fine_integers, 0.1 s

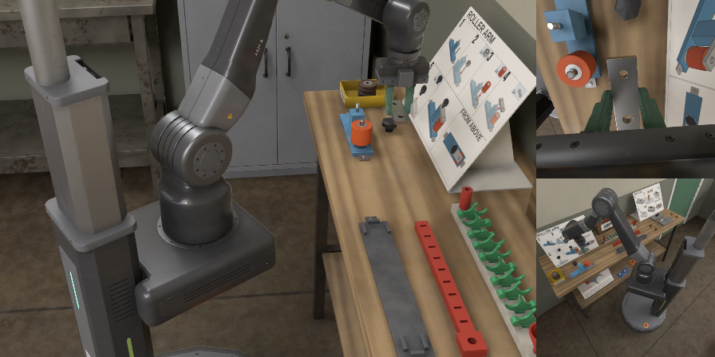R 591 -25 121, 0 0 -100, 85 -53 0, 31. Base. Camera -466 -988 888, 48 67 -56, 81 -59 -2
59102,-2526,12083,-27506,-15160,44,3148,0,0,0

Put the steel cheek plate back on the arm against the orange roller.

57473,1545,12658,-27483,-15161,80,2153,12,7,0
